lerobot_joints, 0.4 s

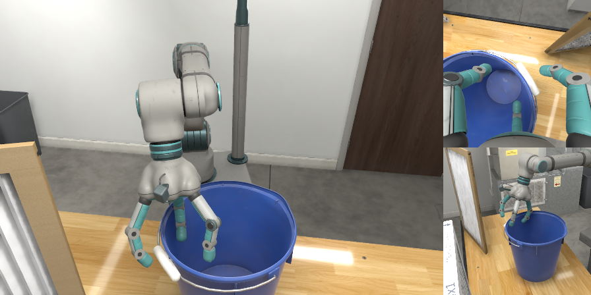R joints 1 18 -1 69 3 71 124, 691 -69 277, 39 4 -92, -53 -81 -26, 110, tips 0 -69 179, 54 31 179, -54 31 179. Camera 1171 -48 810, -84 11 -54, 13 99 0
{"j1.pos": 1.2, "j2.pos": 17.5, "j3.pos": -1.0, "j4.pos": 69.1, "j5.pos": 3.0, "j6.pos": 71.2, "j7.pos": 124.0, "grip.pos": 60, "thumb_x.pos": 0.0, "thumb_y.pos": -69.3, "thumb_z.pos": 178.9, "index_x.pos": 54.4, "index_y.pos": 31.3, "index_z.pos": 179.0, "middle_x.pos": -54.4, "middle_y.pos": 31.3, "middle_z.pos": 179.0}

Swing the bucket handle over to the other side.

{"j1.pos": 1.4, "j2.pos": 14.3, "j3.pos": 3.0, "j4.pos": 77.0, "j5.pos": 3.2, "j6.pos": 62.3, "j7.pos": 123.3, "grip.pos": 41, "thumb_x.pos": 0.0, "thumb_y.pos": -51.9, "thumb_z.pos": 178.9, "index_x.pos": 37.7, "index_y.pos": 22.0, "index_z.pos": 176.1, "middle_x.pos": -37.7, "middle_y.pos": 22.0, "middle_z.pos": 176.1}
